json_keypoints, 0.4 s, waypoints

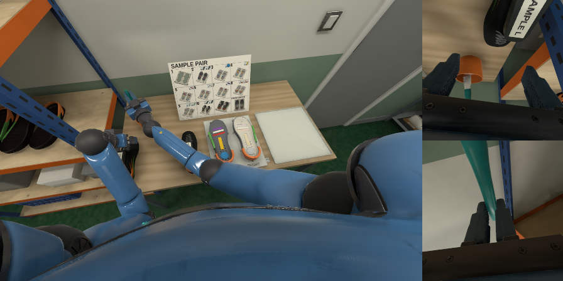R 686 274 203, 88 47 10, -47 88 -2, 15. L 473 309 144, 51 12 -85, -3 99 13, 94. Base. Head -10 60. Camera 96 -12 702, 49 -9 -87, -18 -98 0
{"right": {"points": [580.1, 217.9, 190.7, 693.7, 258.5, 203.0, 677.6, 289.1, 202.2]}, "left": {"points": [411.3, 294.5, 246.2, 471.1, 365.6, 151.2, 474.0, 252.5, 136.8]}, "base": [0.0, 0.0, 0.000], "head": [-0.177, 1.049]}

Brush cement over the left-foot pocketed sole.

{"right": {"points": [580.1, 217.9, 190.8, 690.3, 264.8, 202.9, 680.9, 282.7, 202.5]}, "head": [-0.179, 1.048]}
